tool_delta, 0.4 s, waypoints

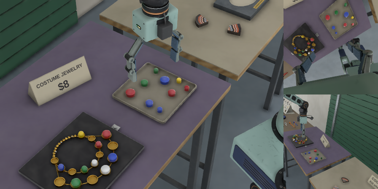R 32 807 909, 0 100 0, 82 0 57, 124. Base. Camera 1041, 0 71 71, 100 0 0

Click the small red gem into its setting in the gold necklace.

R521575550500500488440 B500501500
